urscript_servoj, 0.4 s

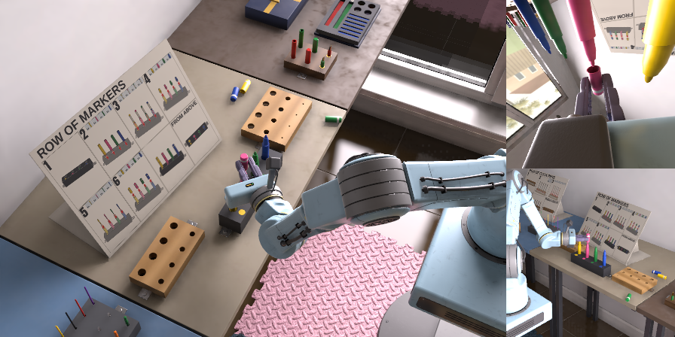R joints -52 61 -27 111 -117 77 -29, 598 121 151, 75 -66 -1, 66 75 0, 16. Torso joints 519. Base. Camera 219 863 1207, 27 -55 -79, -89 -45 0
servoj([-0.9125, 1.0598, -0.4662, 1.9392, -2.0505, 1.3385, -0.5099])
rq_move(200)
set_torso([0.519])
set_base([0.000, 0.000, 0.0000])

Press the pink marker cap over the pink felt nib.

servoj([-0.9023, 1.1228, -0.4504, 1.9119, -2.0464, 1.3470, -0.4761])
rq_move(255)
